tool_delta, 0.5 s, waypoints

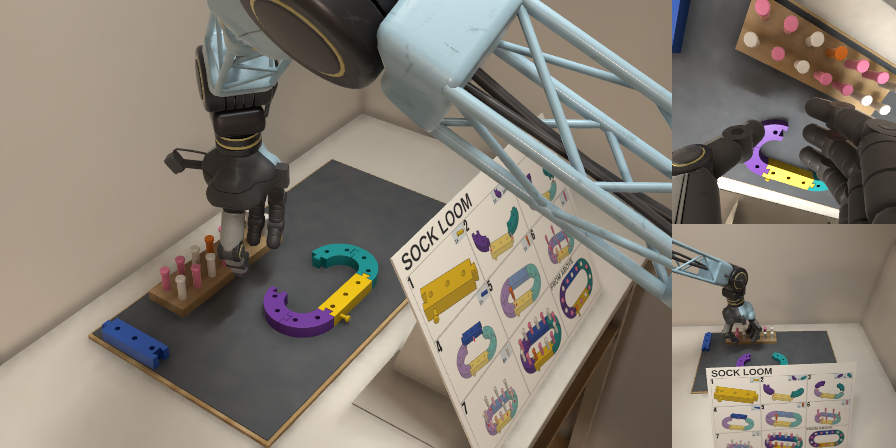R -111 713 916, 1 100 6, 21 -7 98, 40, tips 0 -33 176, 30 30 178, 0 31 178, -30 30 178. Base. Camera 823, 1 59 81, 100 -2 0

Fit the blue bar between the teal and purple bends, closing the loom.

R609377516503498539499t500500500i500500500m500500501r500500500 B500500500
